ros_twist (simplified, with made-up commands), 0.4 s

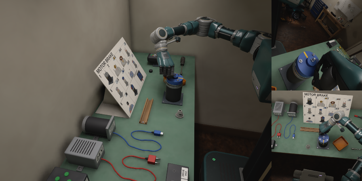R 499 -39 140, -3 6 -100, -50 86 7, 0, tips 17 36 107, 18 57 108, 6 44 74, -10 40 66, -22 39 60. Base. Camera 422 813 682, 24 -77 -59, -96 -26 -4

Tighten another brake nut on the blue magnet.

twist: {linear: {x: -0.001, y: 0.002, z: 0.002}, angular: {x: 0.01, y: 0.00, z: 0.01}}
gripper: {position: 0.000}
thumb: {thumb_x: 0.002, thumb_y: 0.012, thumb_z: -0.007}
index: {index_x: 0.002, index_y: -0.009, index_z: -0.007}
middle: {middle_x: 0.000, middle_y: -0.001, middle_z: -0.008}
ring: {ring_x: 0.000, ring_y: -0.001, ring_z: -0.006}
little: {little_x: 0.001, little_y: 0.000, little_z: -0.003}
cmd_vel: {linear: {x: 0.000, y: 0.000}, angular: {z: 0.000}}
